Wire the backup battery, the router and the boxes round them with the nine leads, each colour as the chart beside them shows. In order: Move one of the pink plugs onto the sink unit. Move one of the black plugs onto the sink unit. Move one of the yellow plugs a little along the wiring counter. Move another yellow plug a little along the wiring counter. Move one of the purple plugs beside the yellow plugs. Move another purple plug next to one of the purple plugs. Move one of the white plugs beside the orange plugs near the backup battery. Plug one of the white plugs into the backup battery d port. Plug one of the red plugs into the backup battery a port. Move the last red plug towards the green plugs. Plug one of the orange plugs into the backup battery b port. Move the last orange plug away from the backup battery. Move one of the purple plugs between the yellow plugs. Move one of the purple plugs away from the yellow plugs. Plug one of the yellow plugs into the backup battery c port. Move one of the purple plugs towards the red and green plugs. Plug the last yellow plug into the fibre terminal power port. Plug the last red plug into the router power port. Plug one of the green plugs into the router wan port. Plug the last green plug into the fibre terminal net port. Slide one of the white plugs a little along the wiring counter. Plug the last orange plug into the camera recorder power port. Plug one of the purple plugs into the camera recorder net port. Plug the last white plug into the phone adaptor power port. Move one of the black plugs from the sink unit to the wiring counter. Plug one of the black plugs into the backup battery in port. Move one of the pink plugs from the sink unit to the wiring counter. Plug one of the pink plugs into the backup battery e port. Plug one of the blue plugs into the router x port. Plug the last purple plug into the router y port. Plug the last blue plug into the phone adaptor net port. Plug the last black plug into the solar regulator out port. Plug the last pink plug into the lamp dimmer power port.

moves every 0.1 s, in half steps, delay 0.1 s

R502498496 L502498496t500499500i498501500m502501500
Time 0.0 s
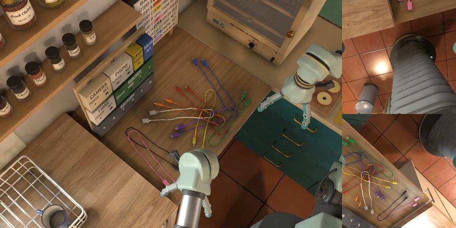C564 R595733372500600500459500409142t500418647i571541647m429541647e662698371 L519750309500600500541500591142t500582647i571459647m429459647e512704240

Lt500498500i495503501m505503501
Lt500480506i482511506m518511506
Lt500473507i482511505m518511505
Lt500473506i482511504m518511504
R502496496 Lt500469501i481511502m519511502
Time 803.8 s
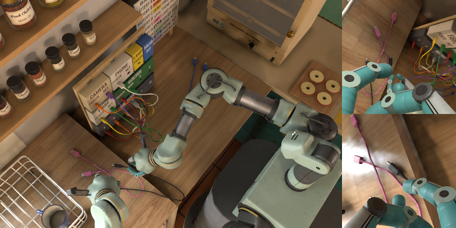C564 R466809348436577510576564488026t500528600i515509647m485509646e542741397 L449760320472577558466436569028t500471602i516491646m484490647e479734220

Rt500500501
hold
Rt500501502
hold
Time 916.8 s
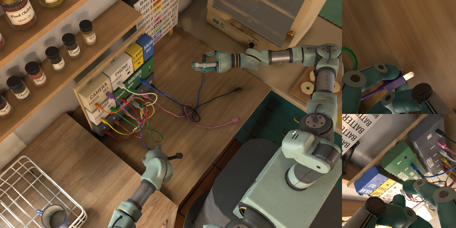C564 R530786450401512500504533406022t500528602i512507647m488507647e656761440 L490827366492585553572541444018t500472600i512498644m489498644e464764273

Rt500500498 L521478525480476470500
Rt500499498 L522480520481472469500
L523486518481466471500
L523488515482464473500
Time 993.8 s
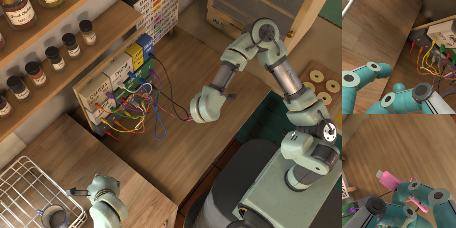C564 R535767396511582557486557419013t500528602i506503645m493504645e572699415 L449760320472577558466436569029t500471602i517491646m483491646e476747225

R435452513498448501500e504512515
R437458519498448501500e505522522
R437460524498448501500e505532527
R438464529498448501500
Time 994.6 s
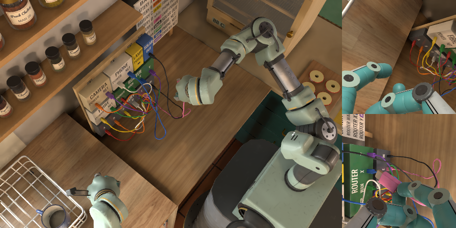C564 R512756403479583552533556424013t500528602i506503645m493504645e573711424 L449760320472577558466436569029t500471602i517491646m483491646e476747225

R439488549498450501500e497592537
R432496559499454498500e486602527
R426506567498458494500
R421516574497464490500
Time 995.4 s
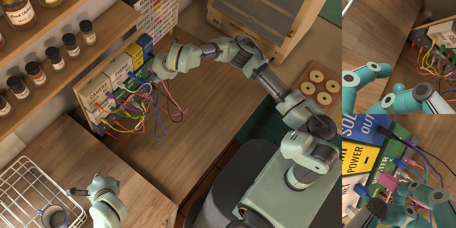C564 R489760423468587537565548442013t500528602i506503645m493504645e566739427 L449760320472577558466436569029t500471602i517491646m483491646e476747225

R481512524500492497500
R492506512
hold
hold
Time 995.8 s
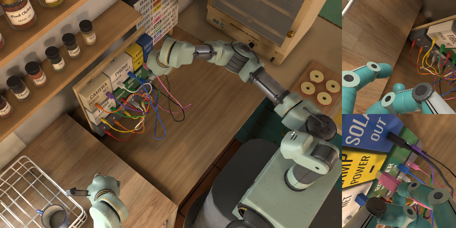C564 R486762426468588535568547444013t500528602i506503645m493504645e564742426 L449760320472577558466436569029t500471602i517491646m483491646e476747225

hold
hold
hold
hold
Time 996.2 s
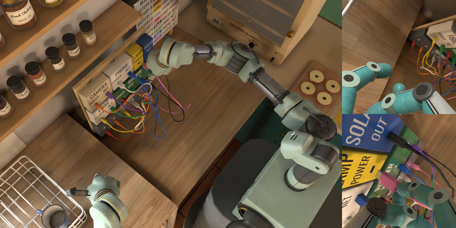C564 R486762426468588536568548444012t500528602i506503645m493504645e564742426 L449760320472577558466436569029t500471602i517491646m483491646e476747225

hold
R504494499
hold
hold
hold
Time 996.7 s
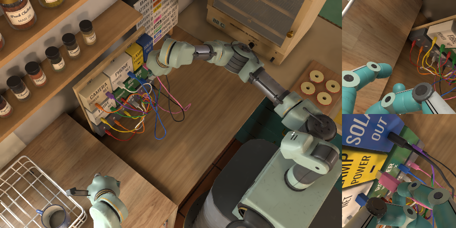C564 R486761426468588535568548444013t500528602i506503645m493504645e564742426 L449760320472577558466436569029t500471602i517491646m483491646e476747225

hold
hold
hold
R501498504490498501500e492518494
R498500510478498502500
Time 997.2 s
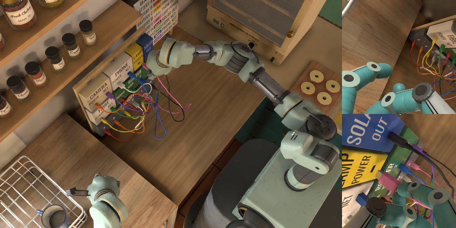C564 R486761426468588535568548444012t500528602i506503645m493504645e564742426 L449760320472577558466436569029t500471602i517491646m483491646e476747225

R493502514469496503500
R492502515466498503500
R495500512476498502500
hold
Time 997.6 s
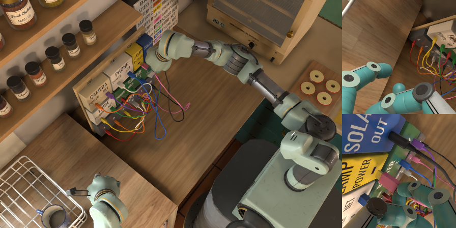C564 R484762427467592521568539438013t500528602i506503645m493504645e563745425 L449760320472577558466436569029t500471602i517491646m483491646e476747225

hold
R504496499
hold
hold
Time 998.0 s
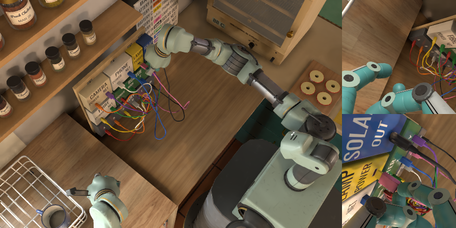C564 R484762428466593517568537437013t500528602i506503645m493504645e563745425 L449760320472577558466436569029t500471602i517491646m483491646e476747225

hold
R500498503497498497500
R497500503495498494500
R491502502495496494500
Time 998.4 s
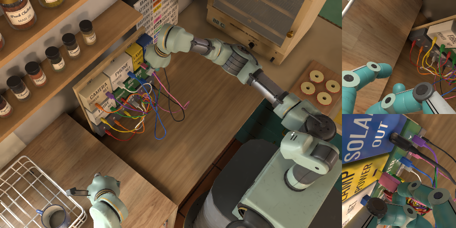C564 R484762428467593516569535437013t500528602i506503645m493504645e563745424 L449760320472577558466436569029t500471602i517491646m483491646e476747225

R491502502495498497500
R494500502
R497498505
hold
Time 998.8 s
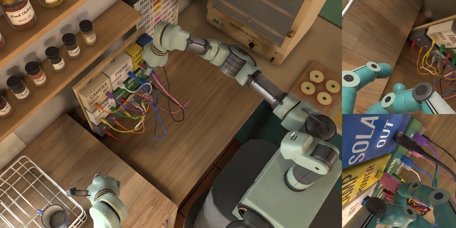C564 R482763428469594514570532437014t500528602i506505645m493506645e561744423 L449759320472577558466436569029t500471602i517491646m483491646e476747225

hold
hold
hold
Rt500500498
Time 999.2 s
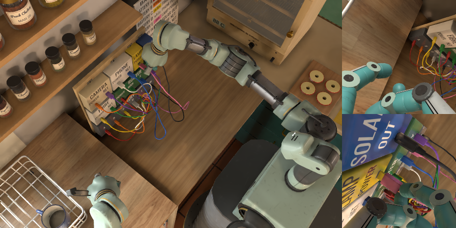C564 R482763428469594513571532437015t500528602i506506645m493507645e560744422 L449759320472577558466436569029t500471602i517491646m483491646e476747225

Rt500499497m507496496
R506498500
R510498497
R513498494
R515498490
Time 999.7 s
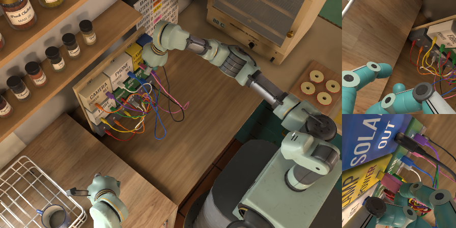C564 R482763428469594514570532437013t500527599i506505645m493506645e561744423 L449760320472577558466436569029t500471602i517491646m483491646e476747225

R515496490
hold
R510496497
hold
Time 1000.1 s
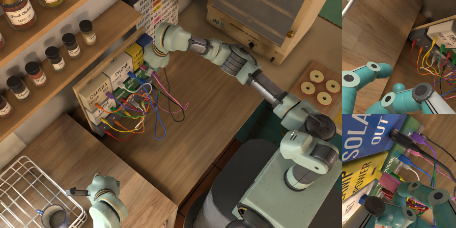C564 R484763427469594514570533437012t500527599i506503645m493504645e562744424 L449760320472577558466436569029t500471602i517491646m483491646e476747225

hold
hold
R503494503502500499500
R501490504
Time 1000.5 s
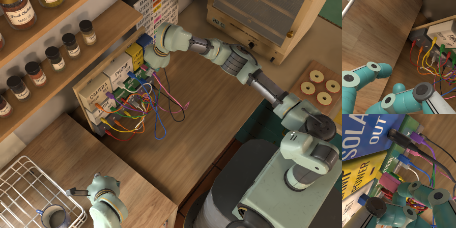C564 R484763427469594514570533437012t500527599i506503645m493504645e562744424 L449760320472577558466436569029t500471602i517491646m483491646e476747225

hold
hold
hold
R506496500
hold
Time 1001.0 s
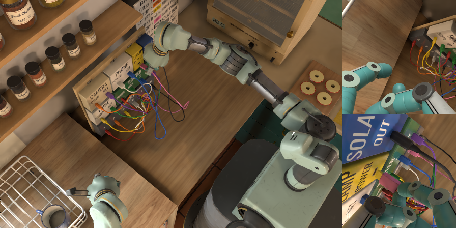C564 R483762428469594514571533437012t500527599i506503645m493504645e562743424 L449760320472577558466436569029t500471602i517491646m483491646e476747225

hold
R503498503498498501500
R500500503
R495504504
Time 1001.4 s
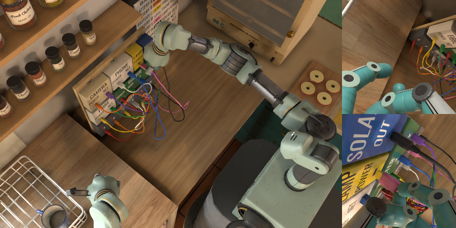C564 R483762428469594514571533437012t500527599i506503645m493504645e562743424 L449760320472577558466436569029t500471602i517491646m483491646e476747225

R494504502
R495502504
R497498505
R500496506
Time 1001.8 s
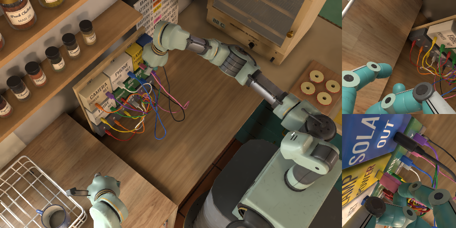C564 R482763428469594513571532438013t500527599i506505645m493506645e561744423 L449759320472577558466436569029t500471602i517491646m483491646e476747225

hold
hold
hold
hold
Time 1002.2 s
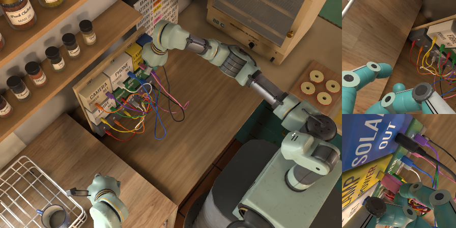C564 R482763428469594513571532437014t500527599i505506645m493507645e561744423 L449759320472577558466436569029t500471602i517491646m483491646e476747225

hold
R507498499
R512498495
R515498493
R518498490
hold
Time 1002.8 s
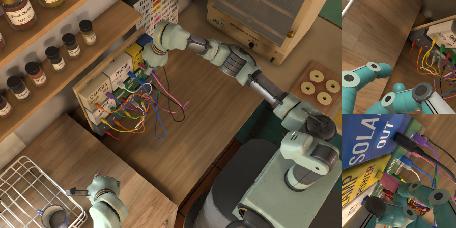C564 R483763428469594513571532438012t500527599i506504645m493504645e562744424 L449760320472577558466436569029t500471602i517491646m483491646e476747225

hold
R507496496
hold
hold
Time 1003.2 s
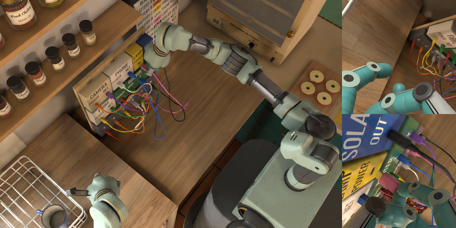C564 R484763427469594514571533437012t500527599i506504645m493504645e563744424 L449759320472577558466436569029t500471602i517491646m483491646e476747225

hold
R503496500503500497500
R501492502509502495500
R500492500513502494500
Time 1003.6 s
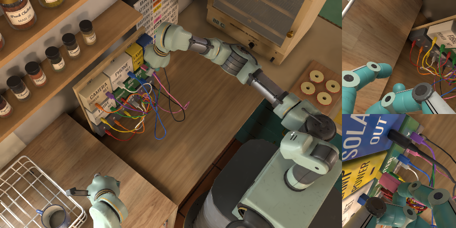C564 R484763427469594514571532438012t500527599i506504645m493504645e562743424 L449760320472577558466436569029t500471602i517491646m483491646e476747225

R500492500515502493500
hold
hold
hold
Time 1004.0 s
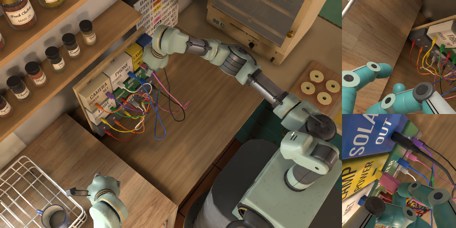C564 R483762427473594521572534439012t500527599i506504645m493504645e561741422 L449760320472577558466436569029t500471602i517491646m483491646e476747225

hold
R504496499
hold
R502496499
R498498501499498498500
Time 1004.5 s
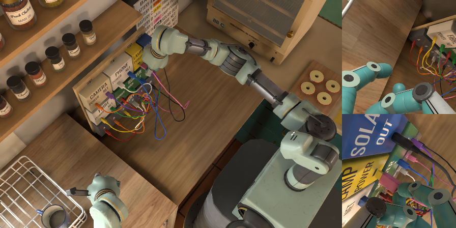C564 R483762427473594521572534439012t500527599i506504645m493504645e560741422 L449760320472577558466436569029t500471602i517491646m483491646e476747225

R497500503
R495502504
R495502504
R497500505
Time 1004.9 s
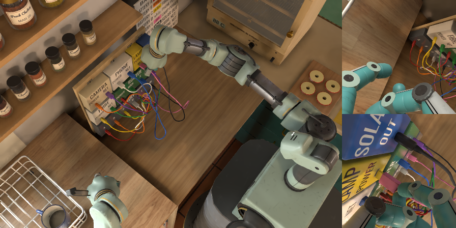C564 R482762428474594520573533440012t500527599i506504645m493504645e559741421 L449760320472577558466436569029t500471602i517491646m483491646e476747225

R500496506500500500500
hold
hold
hold
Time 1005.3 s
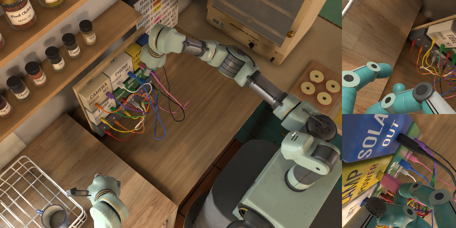C564 R482762428474594520573533440014t500527599i506506645m493506645e558741420 L449759320472577558466436569029t500471602i517491646m483491646e476747225

R501498502
hold
hold
R506498498
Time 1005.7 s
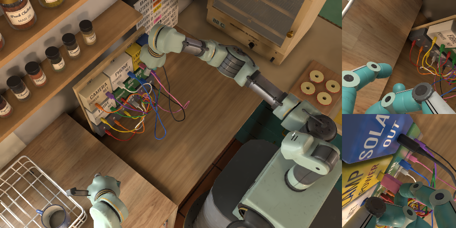C564 R482762428474594520573533440014t500527599i506506645m493507645e558741420 L449759320472577558466436569029t500471602i517491646m483491646e476747225

R510498494
R514498491
R517498489
hold
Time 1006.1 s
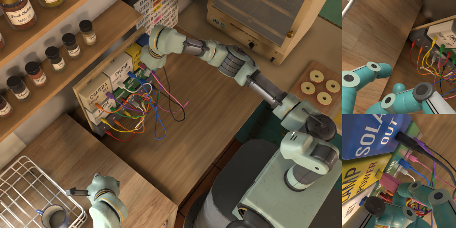C564 R483763427474594520573533440012t500527599i506504645m493504645e560741422 L448760320472577558466436569029t500471602i517491646m483491646e476747225

hold
hold
hold
hold
hold
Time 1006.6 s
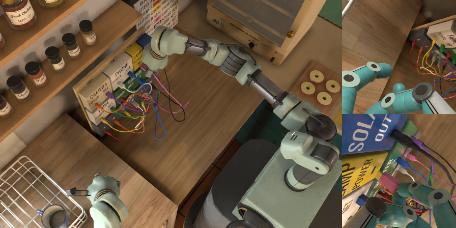C564 R483763427474594520573533440012t500527599i506503645m493504645e560741422 L449760320472577558466436569029t500471602i517491646m483491646e476747225

R505496503491502508500
R508496506483502514500
R509496511477504519500
R509496511475504521500
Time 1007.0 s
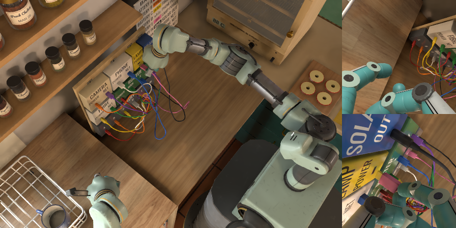C564 R484762427469594514570533437012t500527599i506503645m493504645e562743424 L449760320472577558466436569029t500471602i517491646m483491646e476747225

R508496509482502515500
hold
hold
R503496497498500501500
